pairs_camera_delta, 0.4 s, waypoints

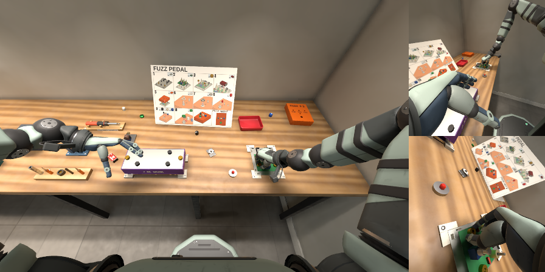R 243 125 683, 0 62 79, -50 -68 54, 6, tips 13 27 105, 13 54 105, 6 37 62, -8 35 55. L -239 84 468, 51 84 17, -74 53 -41, 81, tips 13 10 103, 18 -89 104, 3 -89 105, -11 -90 102. Base. Head 0 52. Camera 644, 0 -62 -78

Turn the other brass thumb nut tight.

R: position x=+0 y=+0 z=+0 grip=-2 thumb thumb_x=-13 thumb_y=+2 thumb_z=+0 index index_x=+12 index_y=-2 index_z=+0 middle middle_x=+0 middle_y=+0 middle_z=+0 ring ring_x=+0 ring_y=+0 ring_z=-1 | L: position x=+0 y=+0 z=+0 | base forward=+0 left=+0 turn_left=+0.0 | head pan=-0.1 tilt=+0.0
